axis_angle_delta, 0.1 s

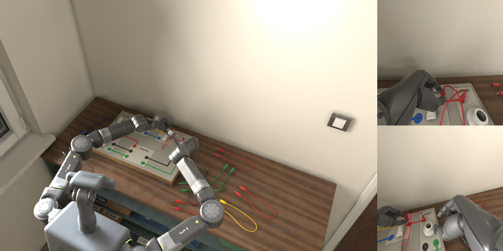R 686 -92 1004, 39 52 -76, 85 -53 7, 12, tips 15 28 125, 15 65 125, 6 44 75, -10 41 66, -21 39 60. L 781 42 923, 14 -62 -78, -98 -22 0, 0, tips 13 -37 124, 16 -58 127, 6 -45 62, -10 -44 55, -22 -42 51. Base. Camera -323 -605 2364, 61 30 -74, 46 -89 2

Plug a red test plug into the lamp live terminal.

right position: 0.0 0.1 0.0; rotation: -0.99 0.16 0.04 0.1; gripper: 1.2; thumb: 0.0 0.0 0.0; index: 0.0 0.0 0.0; middle: 0.0 0.0 0.0; ring: 0.0 0.0 0.0; little: 0.0 0.0 0.0
left position: -0.1 0.1 -0.7; rotation: -0.20 -0.98 0.00 2.5; thumb: 0.3 -1.5 -0.5; index: 0.2 1.5 -0.5; middle: 0.0 0.0 0.0; ring: 0.0 0.0 0.0; little: 0.1 0.1 0.0
base: 0.0 0.0 0.0
